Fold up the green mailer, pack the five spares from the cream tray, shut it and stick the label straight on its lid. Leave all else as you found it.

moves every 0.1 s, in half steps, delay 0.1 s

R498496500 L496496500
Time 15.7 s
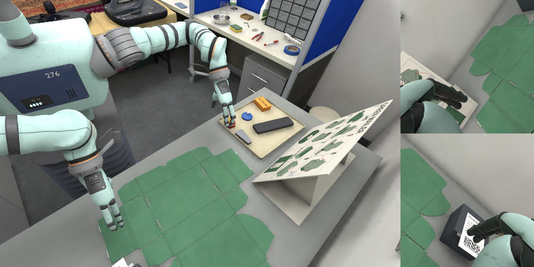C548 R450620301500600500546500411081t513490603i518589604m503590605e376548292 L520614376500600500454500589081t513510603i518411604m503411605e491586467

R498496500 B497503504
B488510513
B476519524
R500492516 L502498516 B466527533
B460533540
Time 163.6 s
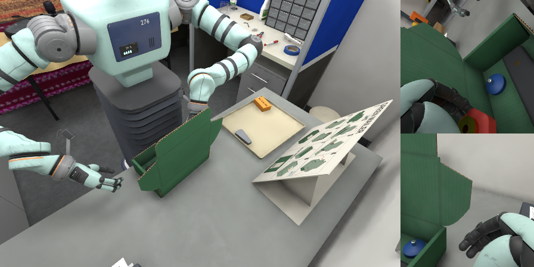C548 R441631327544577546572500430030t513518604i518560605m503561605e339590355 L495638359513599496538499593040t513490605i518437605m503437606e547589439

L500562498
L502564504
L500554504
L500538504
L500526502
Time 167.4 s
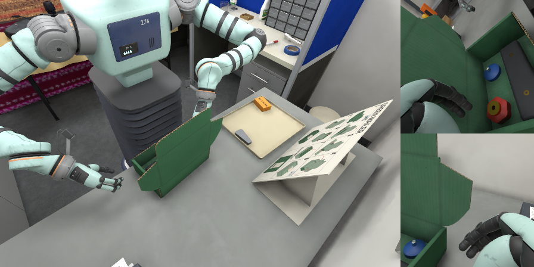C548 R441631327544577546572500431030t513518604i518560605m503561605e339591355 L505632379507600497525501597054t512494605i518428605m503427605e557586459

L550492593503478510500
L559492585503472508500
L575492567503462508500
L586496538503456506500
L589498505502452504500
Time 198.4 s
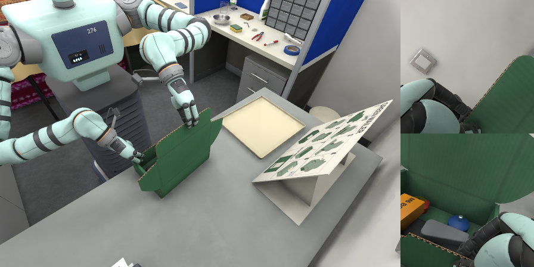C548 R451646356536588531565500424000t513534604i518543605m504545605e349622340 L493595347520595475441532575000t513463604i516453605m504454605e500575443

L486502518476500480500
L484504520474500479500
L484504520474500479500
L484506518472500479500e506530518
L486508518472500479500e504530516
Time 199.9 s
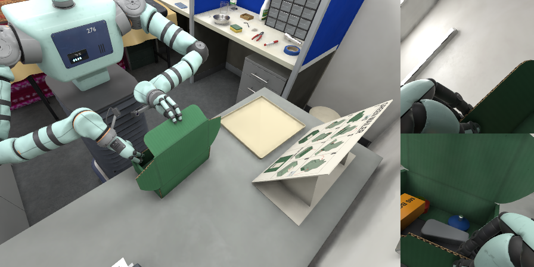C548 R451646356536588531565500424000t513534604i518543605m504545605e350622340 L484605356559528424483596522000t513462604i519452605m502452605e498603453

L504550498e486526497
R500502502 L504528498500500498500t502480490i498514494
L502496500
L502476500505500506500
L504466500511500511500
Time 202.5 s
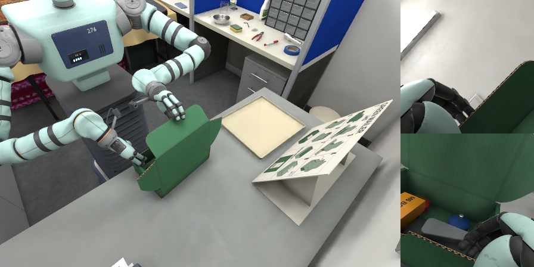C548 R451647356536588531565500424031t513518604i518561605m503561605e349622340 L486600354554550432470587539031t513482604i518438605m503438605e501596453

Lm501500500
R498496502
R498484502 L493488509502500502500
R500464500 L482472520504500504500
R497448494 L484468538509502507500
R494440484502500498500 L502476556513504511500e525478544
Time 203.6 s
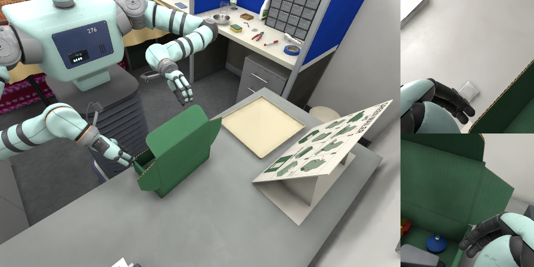C548 R446628340540584536566501425032t513517604i518561605m503562605e339608332 L494599376537569438463573558032t513483604i517438605m504438605e510582484

R479456414509498489500 L553514547521500546500e497438573
R500458416511498489500 L548510533519496552500e493446547
R528460421511496487500 L545508528520494556500
R552466434511494487500 L545510530520492556500
R565472449511494489500 L545512530518492557500
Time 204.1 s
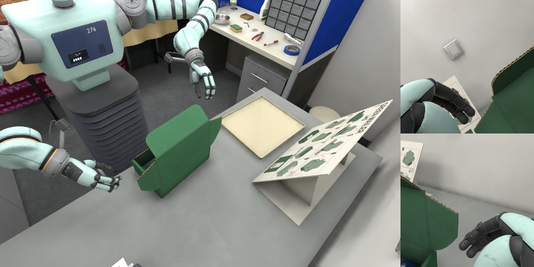C548 R447616317547575546569500428032t513517604i518561605m503562605e342602329 L507604388500588452436537568032t513483604i517438605m504438605e508567499

R564484475507496491500 L548514517514496557500
R551504507503500494500 L556518496504500556500
R539516524 L557524470489504547500
R529518527 L551528447478506536500
R518512520 L530530441478504524500
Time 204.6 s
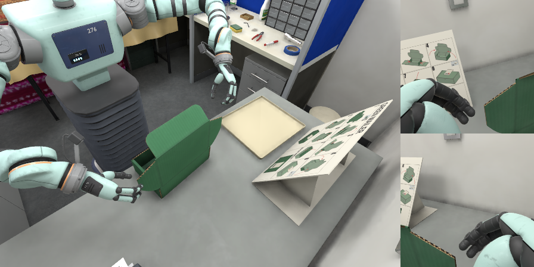C548 R462616315550569551571500430032t513517604i518561605m503562605e354605330 L521610386457578454427500569032t513483604i517438605m504438605e509571493

R505504512 L499532450487502511500
L476528462494502503500
L469520471498500500500
L474512483
hold
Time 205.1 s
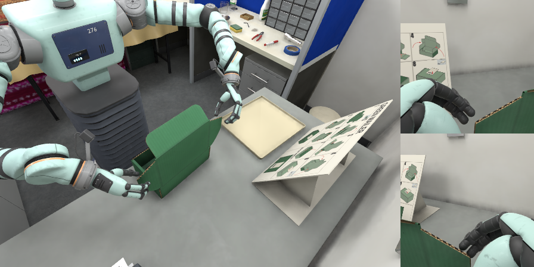C548 R463618317551569551571500430032t513517604i518561605m503562605e355605330 L519617374449569449429500570032t513483604i517438605m504438605e510578485

L496498498
L498498500
hold
hold
hold
L494496501
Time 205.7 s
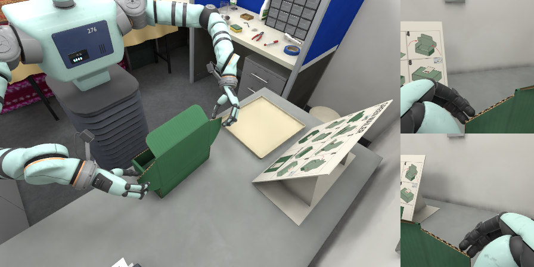C548 R464618317551569551571500430032t513517604i518561605m503562605e355605330 L519618373450570449429500570032t513483604i517438605m504438605e510578485

hold
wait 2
Rt500505500i500496500m500495500 Lt500495500i500504500m500505500
hold
Rt500505500i500495500m500495500 Li500504500m500505500
Rt500504500i500495500m500495500 Lt500496500i500504500m500505500
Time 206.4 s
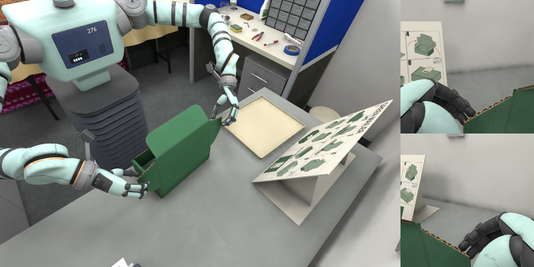C548 R464618317551569551571500430024t513521604i518558605m503558605e355605330 L518618373450570449429500570024t513479604i517442605m504442605e510578485

Rt500504500i500495500m500495500 Li500504500m500505500
Rt500504500i500495500m500495500 Lt500496500i500504500m500506500
Rt500504500i500495500m500495500 Li500504500m500506500
Rt500504500i500495500m500495500 Lt500496500i500504500m500506500
Rt500504500i500495500m500495500 Lt500496500i500504500m500506499
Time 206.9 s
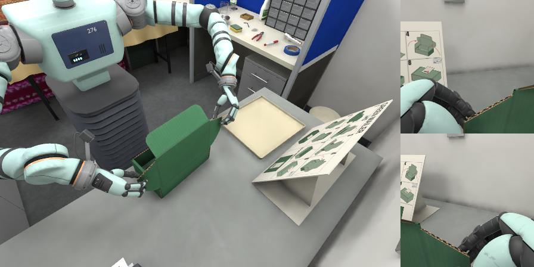C548 R464618317551569551571500430011t513526604i518550605m503550605e355605330 L518618373450570449429500570013t513474604i517447605m504450606e510578485

Rt500504500i500495500m500495500 Lt500496500i500504500m500504499
Rt500504500i500495500m500495500 Lt500496500i500504500m500500499
Rt500504500i500495500m500495500 Lt500496500i500505500m500499500
Rt500504500m500499500 Lt500496500i500505500
Rt500507498i499495498m500497498 Lt499496500i500505500
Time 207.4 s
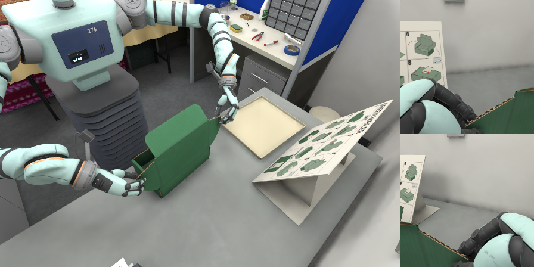C548 R463618317551569551571500430001t513531605i518544606m503544606e355605330 L518618373450570449429500570003t513469604i517454605m504453605e510578485

Rt502520491i498487493m501493495 Lt500498500i500501500
Rt504530483i498480488m501489493 Lt501487495i499509496m500504498
Rt505532480i499478487m501488493 Lt503475488i499517491m500509496
Rt505532481 Lt505468480i498523486m500511494
R496496500500506500500 L496498502500494500500
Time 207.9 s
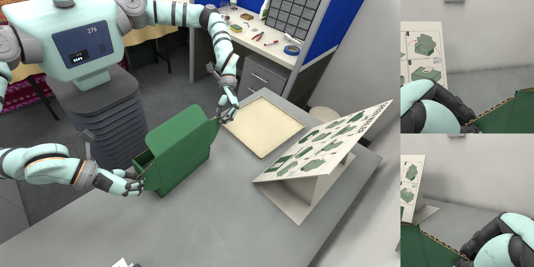C548 R464618317551569551571500430000t513533604i517542605m503543605e355606330 L518618373450570449429500570000t513465604i516456605m503455604e510578485

R494496505500518500500 L495498507500482500500t505469481i499523487m501511495
R493496507500526500500 L493498509500474500500t504469481m502510495
R493496509500528500500 L491498507500472500500
R495498509500530500500 L493498507500470500500e500510502
R497498506500530500500 L492498505500468500500
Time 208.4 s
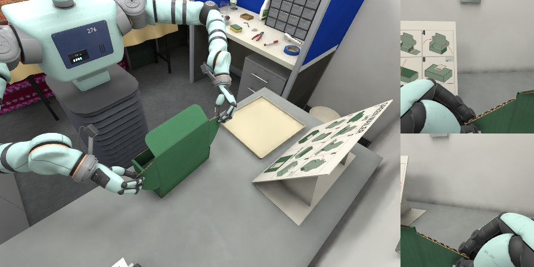C548 R463618318560570540555500417000t513533604i518542605m505544605e352607331 L517618374461570440416500554000t513465604i518457605m503455605e510576487

R495498507500530500500 L492498505500470500500
R495496509500530500500 L492498505500470500500m501512494
R493498511500530500500t505531482i498479489m500486492 L490498505500470500500
R493498513500530500500 L487498507500470502500
R491498515500530500500 L483498508500470502500t506470482m500514492
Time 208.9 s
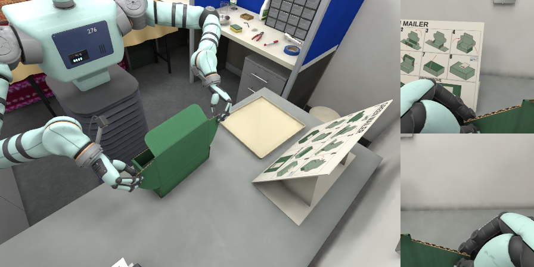C548 R462618319569570521529500404000t511534603i517542605m503546606e354613333 L516618375480570431404500528000t511465603i518457605m504453606e510581485

R492500517500530500500 L481498508500470500500
R492500521502530500500 L479498506500470500500
R494500525502530502500t508530482i498480488m502484490 L474498505500470500500
R495500531500528502500 L466498503500472500500t508471483i498521488m496515491
R498500538500526500500 L456500498500474500500e483564453
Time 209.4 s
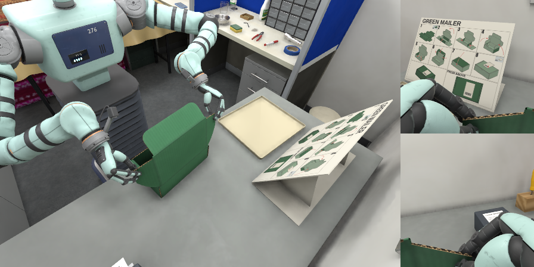C548 R460618323572570500500500400000t510535603i518542605m503546606e361620339 L512618377501569428400500499000t510463603i518457605m508453606e509586479

R500498536500520500500 L462500498500480500500e476588460
Le484554478
Ri497477487m501486493
hold
Lt509471483i498523487
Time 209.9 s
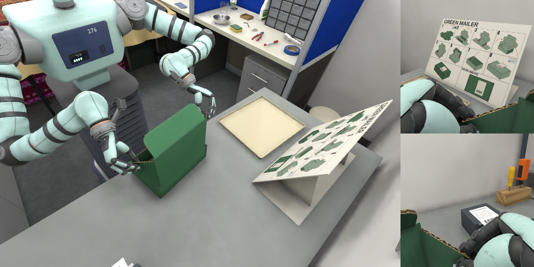C548 R459618328571569491488499401000t513534603i518543606m503543605e366623343 L508618378510569428401501487000t511464603i518456605m503453605e506598474

hold
hold
R504502518501502488500t505528485i498479488m502489494e500520518 L481502494490498499500t508473485i498521488m501512493e477554492
R507504529498506476500t504523489i498482491m501491495e500540538 L469504489478494498500t508478489i499518491m501511494e457598490
R511506533497506472500t503520491i498484492m502493496e501544546 L465506487472492497500t507481491i499516492m501509496e449600489
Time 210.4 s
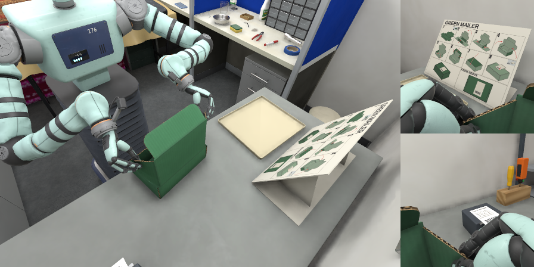C548 R460618330577563488485499401000t515533604i517543605m502541604e366628347 L505618377513563423401500484000t513465604i517456605m502455604e502608473

R514506535497506470500t502519492i499486494m502497499e499542546 L464508485469492495500t506483492i499514493m502506497e445588489
R516510539495502468500t500517493i499487494m502498499e494540545 L462512482469496495500t505483493i500513494m501504498e447576493
R514514543495498468500t498516493i498488494e488538543 L460514484469500495500t502484494i500513495m501503499e448566501
R500524544498496478500t496516494i498487494e477540549 L458524500478502496500t499485494m500503499e447562515
R486532542499494488500t494515494i497485494e467540556 L459534514488504499500t497484494i499515494e446556528
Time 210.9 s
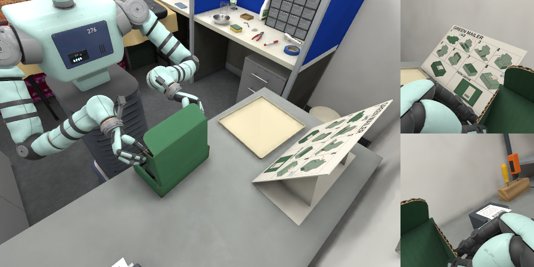C548 R462621339589541481480500402003t518531605i517547606m503545605e363639360 L497621375521540411402501478003t519468605i519451607m504454605e487629474

R480542538499494492500t495515494e462540560 L462540518494506501500t496484494m500504498e447550533
R483548534i499485494e463534556 L468546517498506500500t497485494e449546535
R486554525e464524544 L475552515i500516494e449540535
R488556519e464520540 L481554514500506502500e451534537
R487550511t500516495i499486495e464512526 L489550515t502484494m500503499e461524536
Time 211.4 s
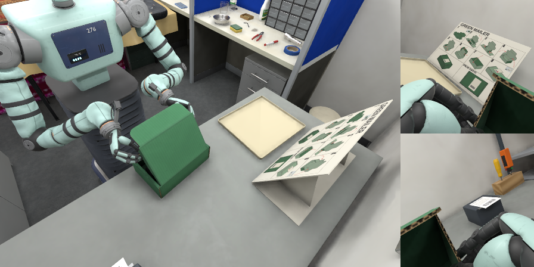C548 R455633345591537481480499402004t513529605i518547606m504545606e353648375 L490633382521537409402501478003t514469605i519451607m503455604e472642484

R486542505m500495498e467504507 L495542513e471516531
R492526503 L496524504
Rt503515495 L496508498t503485495
R502504502 L496502496
hold
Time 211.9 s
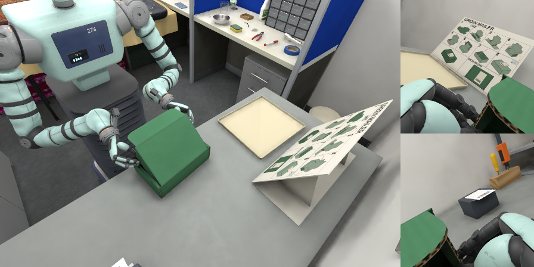C548 R452638346591537482481500402003t511530605i517546606m503545606e348649377 L490638384520537409402501479003t512469605i521452607m503455605e468644488

Lt504489496i497511495m500502499
Lt501496499i499504499m500501500e494502501
Lt500501500i500499500m500499500
Lt500501500i501499500m500498500
Rt504515495 Lt500502500i500498500m500497500
L498500498t500502500i500498500m500497500
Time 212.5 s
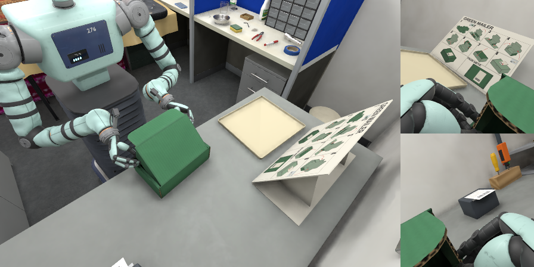C548 R452638345591537482481500402003t511530605i517546606m503545606e348648377 L489638384519537409402500480007t512471605i521450607m503453605e467644488

Lt500505499i500494499m500494500
Lt501510499i499489498m500489500
Lt501514500i497483498m500485501
Lt501517500i497480498m500484501
Lt500514500i498487499m500485500
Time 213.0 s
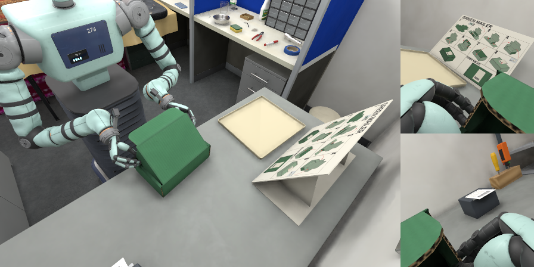C548 R453638345591537482481500402002t513531605i517545606m503544606e348648377 L489639383518538409402500480038t513485605i519432605m503437605e467644488

Li499495501
Li500500501
hold
hold
Le488506499
L496496504
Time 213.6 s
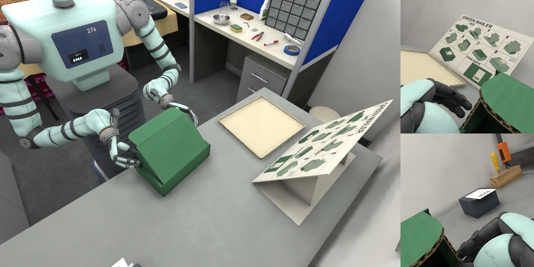C548 R453638346591537482481500402002t513531605i517545606m503544606e348648377 L489639383518538409402500480054t512494604i518427605m503427605e466645488

L484492520e467514513
L480486536e450520527
L503480554e460512544
L535474565502502498500
L544466554513512487500
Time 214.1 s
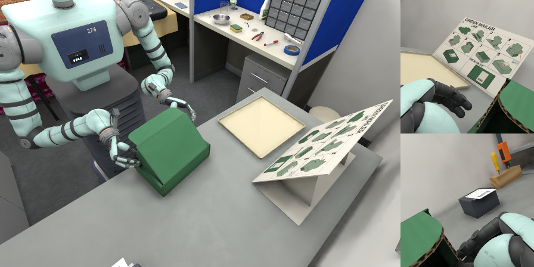C548 R453638346591537482481500402002t513531605i517545606m503544606e348649377 L489636393518538409402500481054t512494604i518427605m503427605e459647498

L537460532524522476500
L525460510531530469500e593440529
L514460497535534464500e598428516
L509460491537536464500e593422509
L505460491537538464500e587414503
